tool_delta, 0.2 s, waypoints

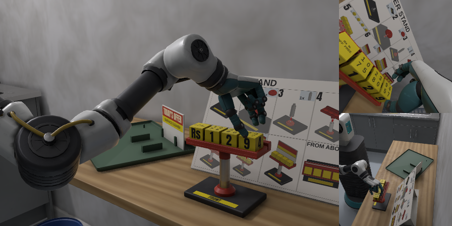R 172 225 747, 43 89 -15, 62 -17 77, 52, tips 15 13 125, 24 80 126, 6 81 126, -10 40 66, -21 39 59. Base. Camera 424, -1 25 97, 100 4 0

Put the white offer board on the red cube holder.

R498504489500500500480t500512500i500488500m500488500r500500499l500500499 B500500500
